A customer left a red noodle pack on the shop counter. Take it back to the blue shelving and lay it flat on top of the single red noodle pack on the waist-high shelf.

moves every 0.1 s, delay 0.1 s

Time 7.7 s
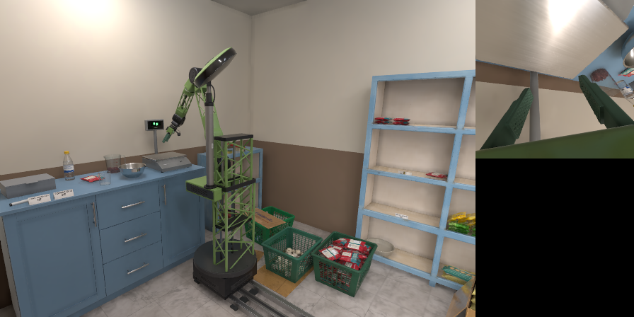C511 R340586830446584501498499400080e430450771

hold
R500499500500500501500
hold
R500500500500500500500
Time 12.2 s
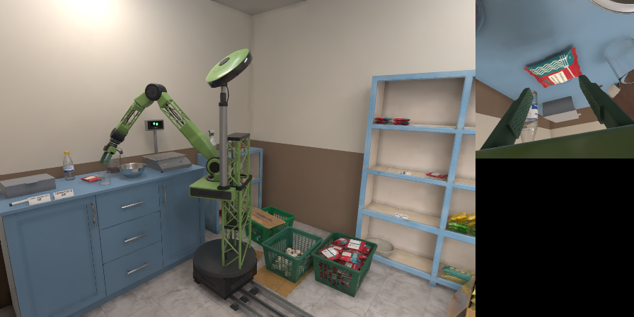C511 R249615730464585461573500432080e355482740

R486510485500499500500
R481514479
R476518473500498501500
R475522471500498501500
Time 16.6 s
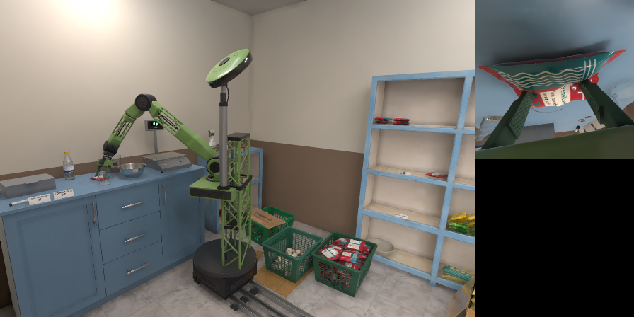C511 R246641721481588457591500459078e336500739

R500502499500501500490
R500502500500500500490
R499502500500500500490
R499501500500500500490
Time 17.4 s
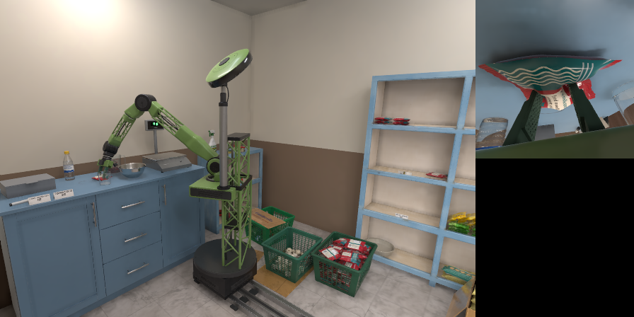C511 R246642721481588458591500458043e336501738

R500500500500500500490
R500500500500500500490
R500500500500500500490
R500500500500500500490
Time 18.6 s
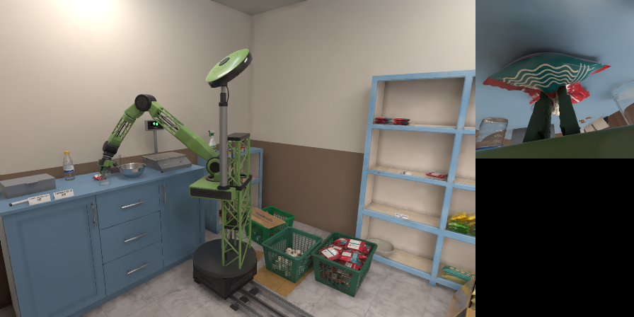C511 R246642721481588457591500459013e336501738

hold
R500494500
R499486500
R498474499499500501500
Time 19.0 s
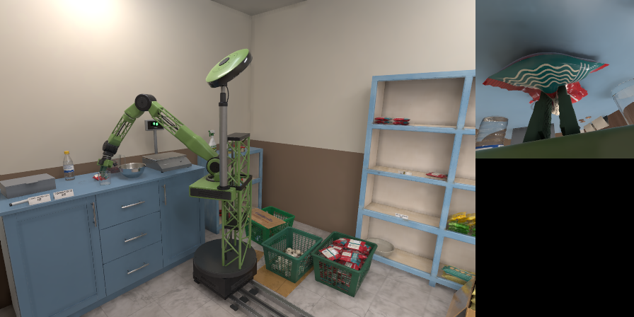C511 R246640721481588457591500459012e336500738

R497464499
R498455500
R499453500
R503454503501503499500
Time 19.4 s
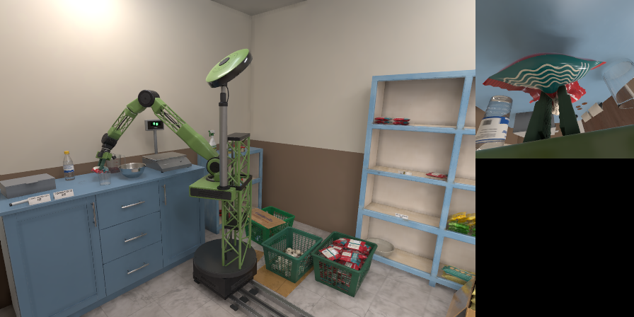C511 R245624721480588457591500459012e342493738

R507456506502507498500
R513462512504513496500
R518470517506518495500
R520478519506521496500
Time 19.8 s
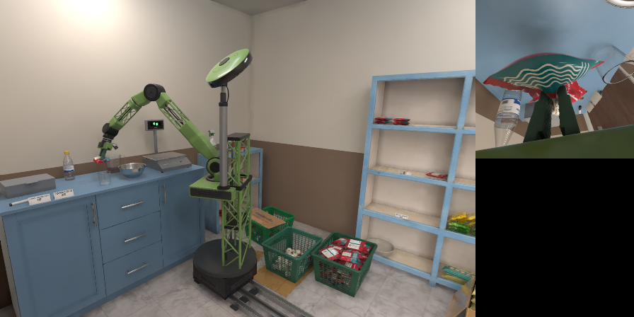C511 R248609724479590462586499449012e354483736

R520483518506523497500
R520488518506523498500
R519490518505523500500
R519490518504524502500
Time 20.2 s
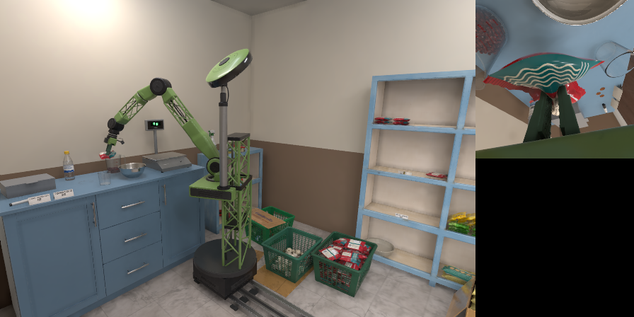C511 R258601732472594479562501421012e366473734

R520489517503524502500
R520487515502523504500
R520487514500523505500
R521486512499523507500
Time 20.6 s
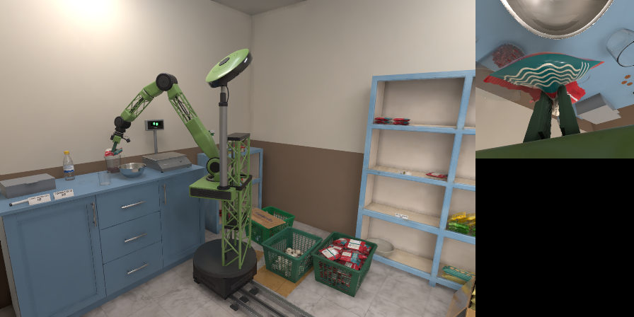C511 R265596739464593492535506407012e377465733

R520484510498522508500
R520484507497521508500
R518486505495518508500
R514489503496513506500
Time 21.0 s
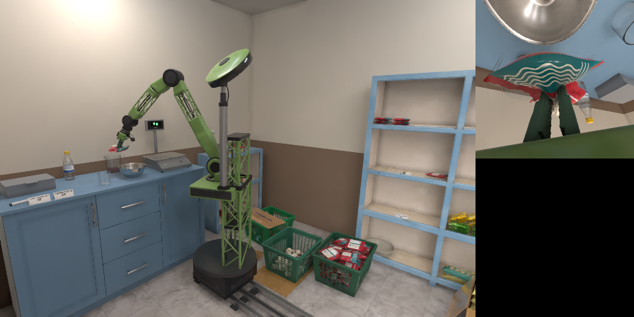C511 R275589743452587504499504400012e390458731

R509492502497508504500
R503497500499504502500
R501500500
hold
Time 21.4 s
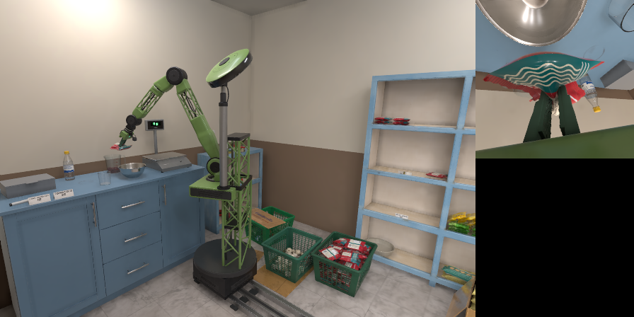C511 R278587744447585506488500401012e396455730

hold
hold
B499500499
B498501496
B496503491
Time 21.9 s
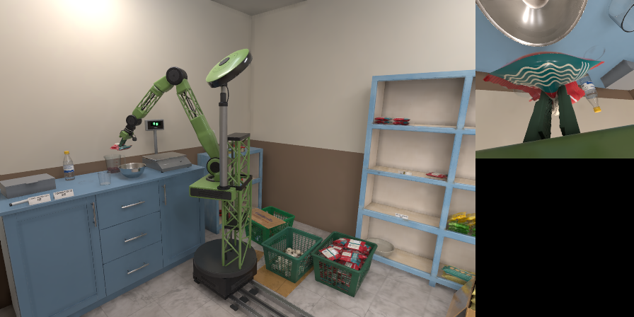C511 R278587744448585506488500401012e396455730

B493504487
B490504482
R501499500 B487505478
B485507474
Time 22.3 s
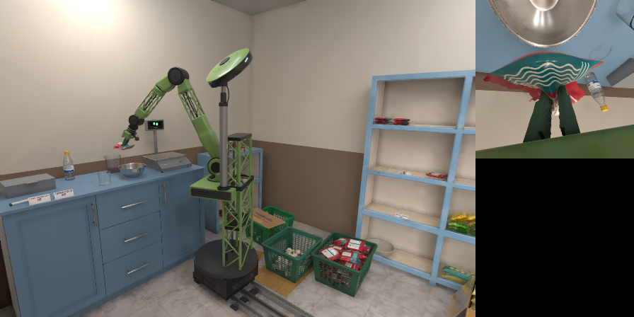C511 R282587750448585509484500401012e399455731

B482508470
B479508466
B475509462
B472510459
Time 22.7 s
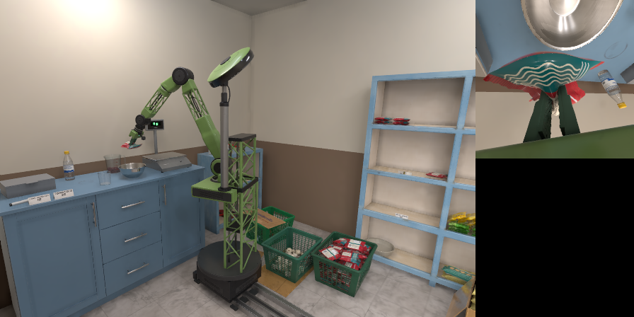C511 R291587761449585513476500403012e407455733

B468510455
B464510451
B460510448
B456509445
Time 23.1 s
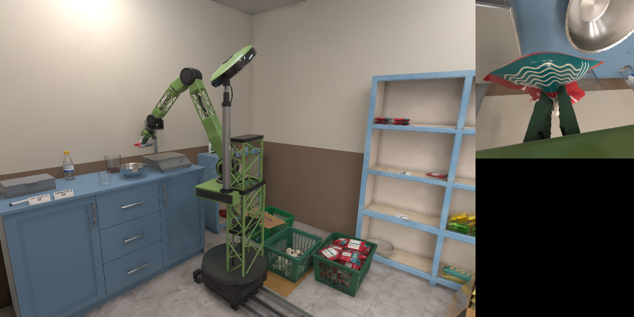C511 R313587779451585520462500408012e421455734

B452507442
B448506439
B444504437
B440501435
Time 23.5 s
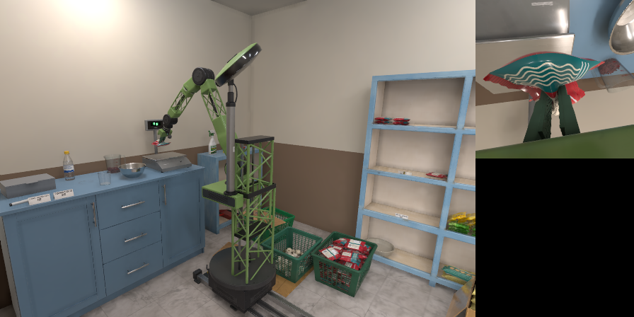C511 R345587796456585528446500416012e442455733

B437499433
B434496431
B431491429
B429487427
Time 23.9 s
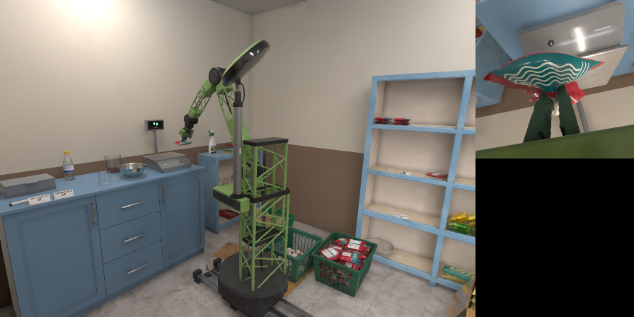C511 R384587808461585536432500426012e473455728

B428484426
B428479426
B428475425
B429471425
